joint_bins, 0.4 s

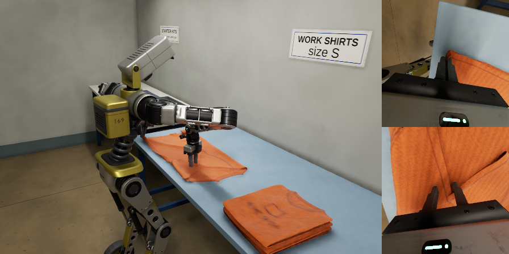R joints 88 43 -121 127 -116 65 -18, 313 -149 21, 6 1 -100, 94 33 6, 35. L joints 48 79 -73 124 78 -85 -51, 261 327 35, -24 3 -97, 96 -12 -25, 3. Torso joints 418. Base. Camera -541 -1208 724, 58 74 -34, 79 -61 2

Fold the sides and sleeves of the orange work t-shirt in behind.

127 128 127 127 127 127 128 82 128 128 128 128 128 128 128 0 128 128 128 128
